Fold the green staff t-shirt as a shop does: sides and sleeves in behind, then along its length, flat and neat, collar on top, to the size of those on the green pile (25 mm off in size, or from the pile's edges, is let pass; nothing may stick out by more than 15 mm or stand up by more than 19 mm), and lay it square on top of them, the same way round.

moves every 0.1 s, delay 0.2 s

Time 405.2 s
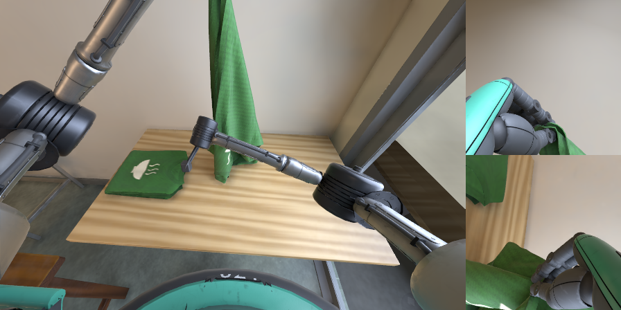C546 R481596362541577549424500565000t517540625i522554626m504551627r487547622l472550610e558571294 L495491377505553585497585447000t515461625i522450626m504451626r488453621l472451609e424537306 E503546

R494491487e498496502
R495492488500500499500
R495492488
R496494489
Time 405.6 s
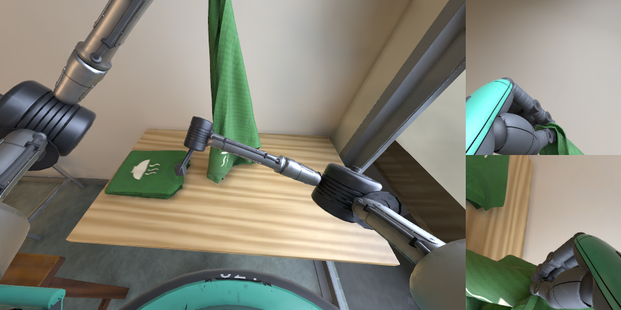C546 R479593357541577549424500565000t518542625i522554626m504549626r487547622l472550610e557570294 L495491377505553585497585447000t515461625i522450626m504451626r488453621l472451609e424537306 E503546

R496494491
hold
R499498498
hold
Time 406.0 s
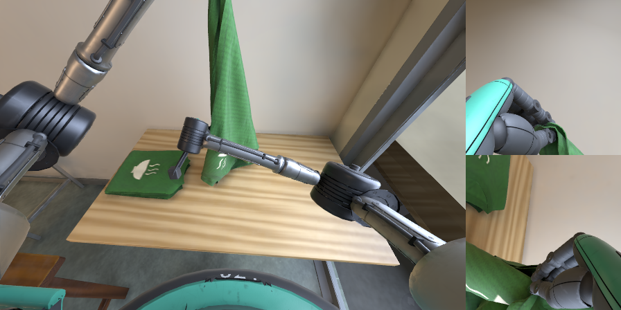C546 R477591353542576549424500565000t518542625i522555626m504549626r487547622l472550610e556570294 L495491377505553585497585447000t515461625i522450626m504451626r488453621l472451609e424537306 E503546

hold
hold
hold
hold
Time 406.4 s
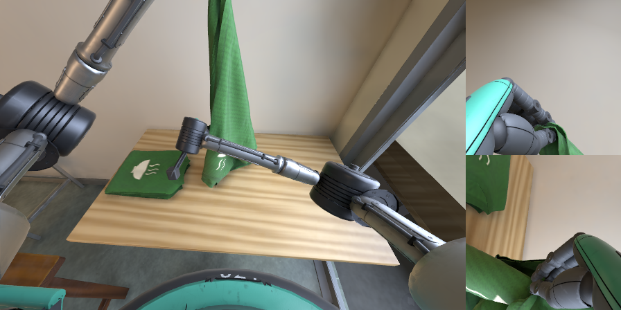C546 R477591353542576549424500565000t518542625i522555626m504549626r487547622l472550610e556570294 L495491377505553585497585447000t515461625i522450626m504451626r488453621l472451609e424537306 E503546

hold
hold
hold
hold
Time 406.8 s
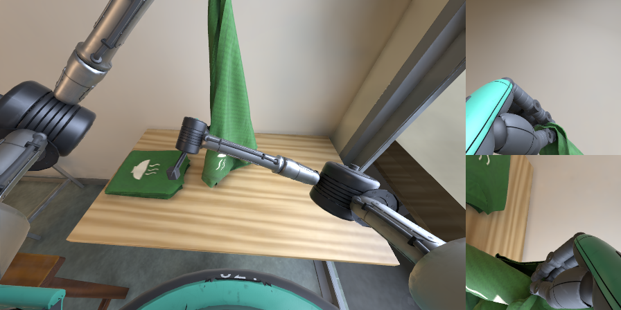C546 R477591353542576549424500565000t518542625i522555626m504549626r487547622l472550610e556570294 L495491377505553585497585447000t515461625i522450626m504451626r488453621l472451609e424537306 E503546

hold
hold
hold
hold
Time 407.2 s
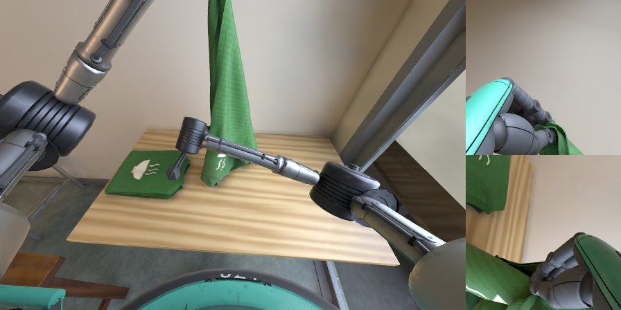C546 R477591353542576549424500565000t518542625i522555626m504549626r487547622l472550610e556570294 L495491377505553585497585447000t515461625i522450626m504451626r488453621l472451609e424537306 E503546

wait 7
R504498496500502503500
R508495492500504505500
R512493488500506507500
R514493486500507508500
R516492485500508509500
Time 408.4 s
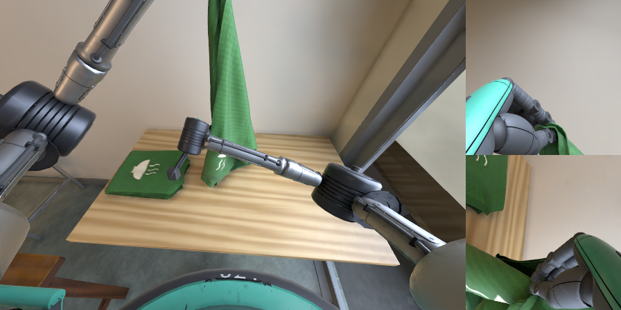C546 R479590351540578548426497567000t518542625i522555626m504549626r487547622l472550610e559572293 L495491377505553585497585447000t515461625i522450626m504451626r488453621l472451609e424537306 E503546

R519491486500509509500
R521489489500509509500
R523489492501509510500
R525488495501509510500
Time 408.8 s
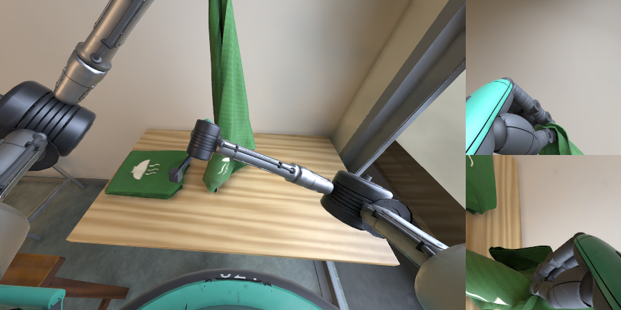C546 R486587345534583544435487575000t518542625i522555626m504549626r487547622l472550610e566576290 L495491377505553585497585447000t515461625i522450626m504451626r488453621l472451609e424537306 E503546

R527488497501508509500
R528487498501508509500
R529487498502508509500e523501491
R528487498502507508500
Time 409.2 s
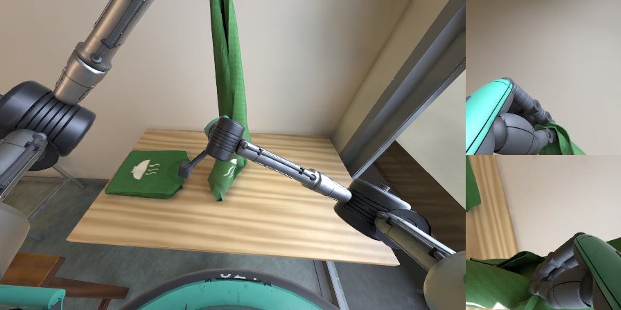C546 R496582343527587541447478582000t518542625i522555626m504549626r487547622l473550610e574578286 L495491377505553585497585447000t515461625i522450626m504451626r488453621l472451609e424537306 E503546

R527487498502506507500
R526488499502506507500
R525489499502505506500
R521490499501504505500
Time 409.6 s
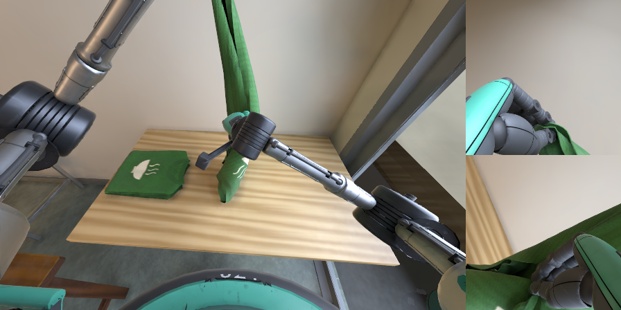C546 R507577343521589541458470586000t518542625i522555626m504549626r487547622l473550610e583579282 L495491377505553585497585447000t515461625i522450626m504451626r488453621l472451609e424537306 E503546

R517492499501503504500
R510495499
R504498499500501500500
hold
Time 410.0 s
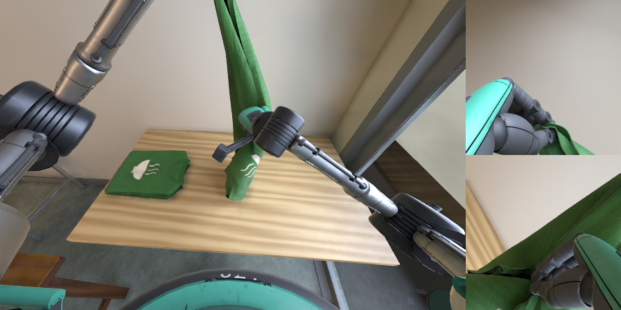C546 R515574342516589542465466587000t518542625i522555626m504549626r487547622l473550610e588579278 L495491377505553585497585447000t515461625i522450626m504451626r488453621l472451609e424537306 E503546

hold
hold
hold
hold
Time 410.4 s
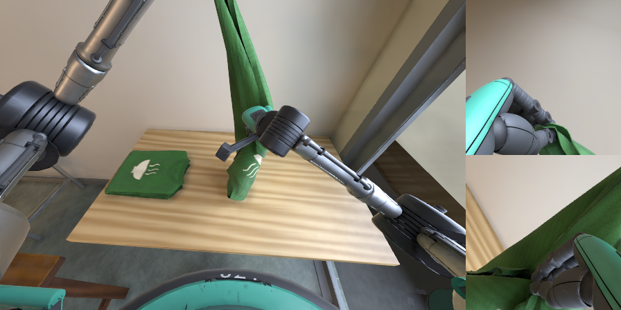C546 R516573342517589542465466587000t518542625i522555626m504549626r487547622l473550610e588579279 L495491377505553585497585447000t515461625i522450626m504451626r488453621l472451609e424537306 E503546

hold
hold
hold
hold
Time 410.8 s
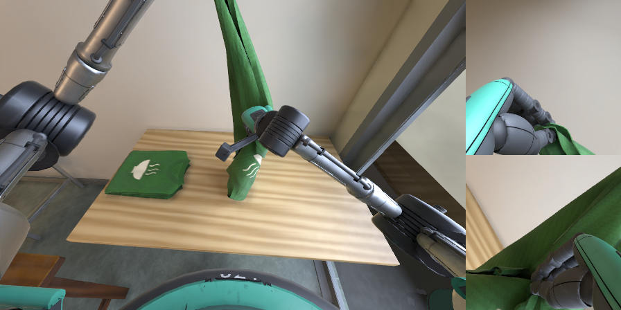C546 R516573342517589542465466587000t518542625i522555626m504549626r487547622l473550610e588579279 L495491377505553585497585447000t515461625i522450626m504451626r488453621l472451609e424537306 E503546

hold
hold
hold
hold
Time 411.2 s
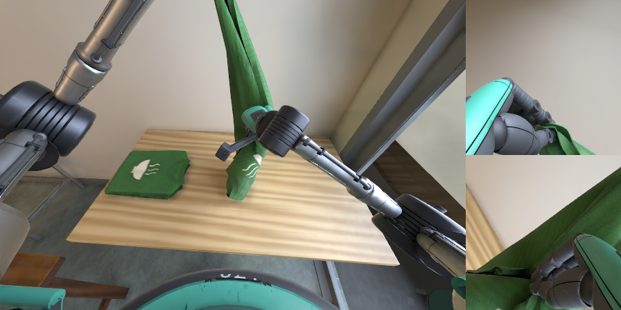C546 R516573342517589542465466587000t518542625i522555626m504549626r487547622l473550610e588579279 L495491377505553585497585447000t515461625i522450626m504451626r488453621l472451609e424537306 E503546

hold
hold
hold
hold
hold
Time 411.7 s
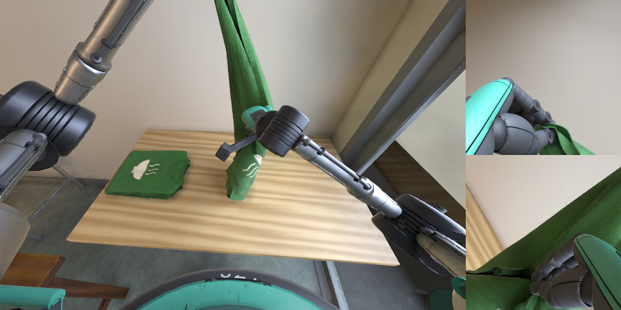C546 R516573342517589542465466587000t518542625i522555626m504549626r487547622l473550610e588579279 L495491377505553585497585447000t515461625i522450626m504451626r488453621l472451609e424537306 E503546

hold
R499500508 L500500505
R497500516500501500500 L499500510
R496500523 L498500515
R496501526500501500500 L498500517
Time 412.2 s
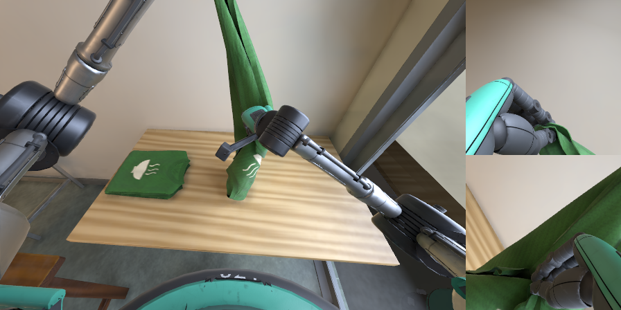C546 R515573345517589542465466587000t518542625i522555626m504549626r487547622l473550610e587578280 L495491378505553585497585447000t515461625i522450626m504451626r488453621l472451609e424537306 E503546

R495502528 L498500518e502495501
R495502530501501500500e491494510 L499500519499500500500
R495504531 L498500519
R495504533501501501500 L498501520
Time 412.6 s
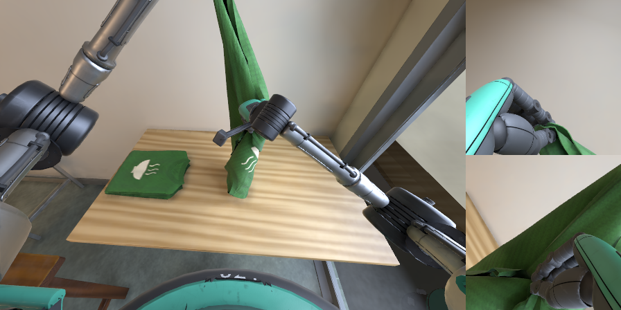C546 R513574355518589541466466588000t518542625i522555626m504549626r487547622l473550610e583577284 L494491385504553585497585447000t515461625i522450626m504451626r488453621l472451609e425536306 E503546

R494507533500501501500 L497502521500500500500
R493507534500502500500 L497503522499500500500
R493508533 L498502521
R493508532501501500500 L498503520499500500500
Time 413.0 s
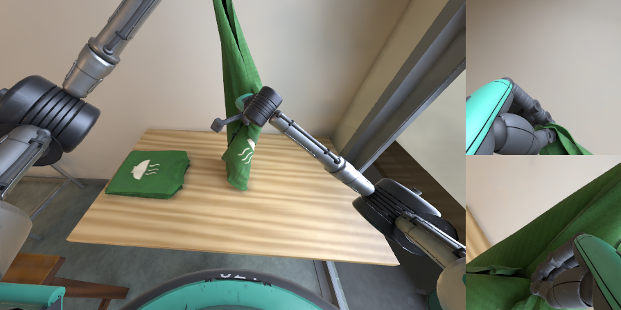C546 R511576369518590541468466588000t518542625i522555626m504549626r487547622l473550610e577575288 L493492394504554584497584446000t515461625i522450626m504451626r488453621l472451609e428535307 E503546

R493510531501501500500 L498503518499500500500
R493511530 L498504517499500500500
R493514528501501500500 L498507517499500500500
R494516527 L498510516498500500500
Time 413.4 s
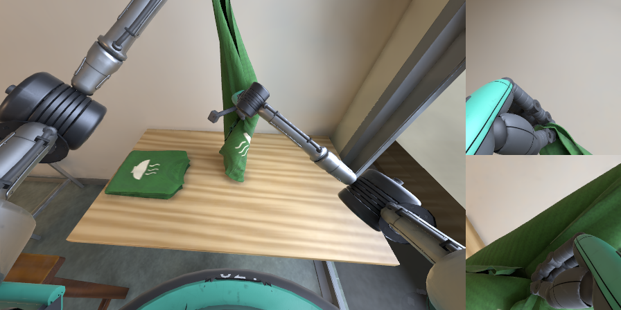C546 R508580382519589540469466589000t518542625i522555626m504549626r487547622l473550610e570572291 L493494402504556583497583444000t515461625i522450626m504451626r488453621l472451609e431534308 E503546

R494520525501501501500 L498513515498500500500
R494524524 L499514514498501500500
R494527522500501500500 L499517513498500500500
R494528520e483495504 L499517512497500500500
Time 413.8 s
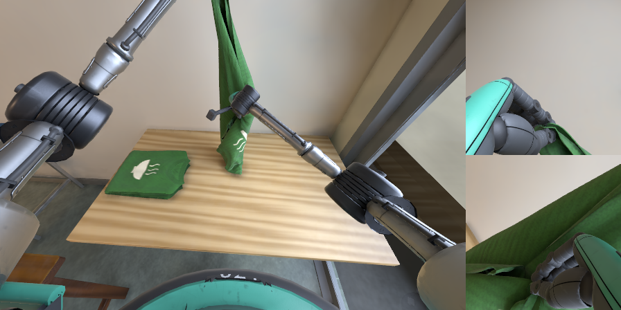C546 R506588393519589540471466589000t518542625i522555626m504549626r487547622l473550610e563571293 L492498409504558581497581442000t515461625i522450626m504450626r488453621l472451609e433535308 E503546

R495528517501501500500 L498518511497500500500
R496528516 L499517509498500500500
R495527513501501500500 L500517508498500500500e500502500
R496525511e483493503 L499515507498500500500
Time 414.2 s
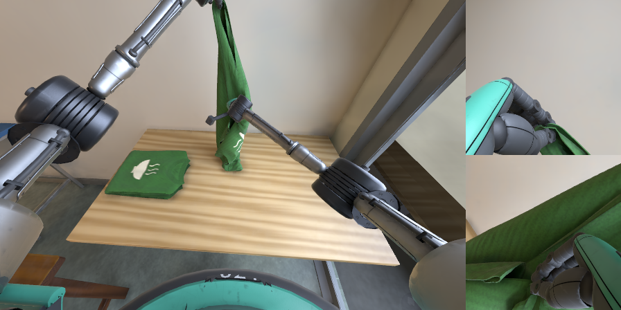C546 R504599401520589540472466590000t518542625i522555626m504549626r487547622l473550610e555569295 L491506414505562579496579439000t515461625i522450626m504450626r488453621l472451609e434537308 E503546

R496523509e486490504 L498512505498500500500
R498518508e488489504 L499511503
R499512504e492495502 L500507502499500500500
hold
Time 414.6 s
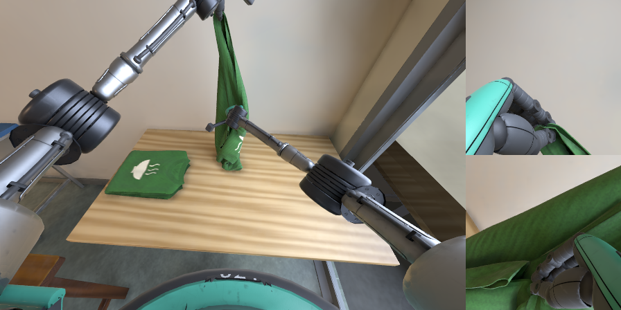C546 R502609406521589540472466590000t518542625i522554626m504549626r487547622l473550610e549566296 L491512417505564577496577436000t515461625i522450626m504450626r488453621l472451609e434538308 E503546

hold
hold
hold
L500499499
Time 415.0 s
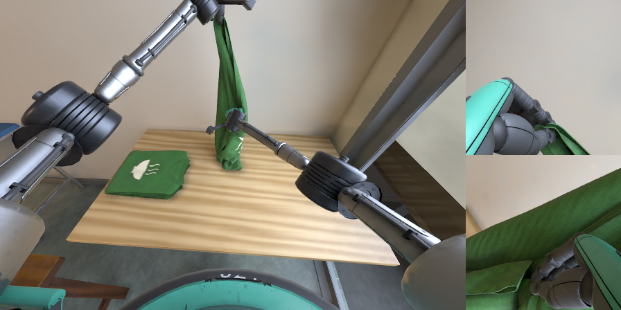C546 R502611407521589541472466590000t518542625i522554626m504549626r487547622l473550610e548565296 L491514417505564576496577436000t515461625i522450626m504450626r488453621l472451609e434538308 E503546

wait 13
Rt503539477i497477489m501489493r500502500l499501500
Rt500517491i498493496m500504498r499512501l497509501
Rt498486499i499514499m500520500r499523502l498521501
Rt497472501i500522499m501524501r500524501l499524500
